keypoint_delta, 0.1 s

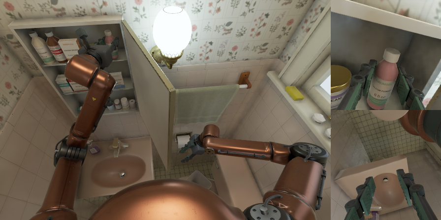R 108 928 395, -43 90 -3, 11 3 -99, 46. L -233 357 657, 6 18 98, 100 0 -7, 40. Camera 1596, 0 78 62, 100 0 0

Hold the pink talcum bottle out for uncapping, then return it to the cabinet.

R500500500 L498499465461500503537500498
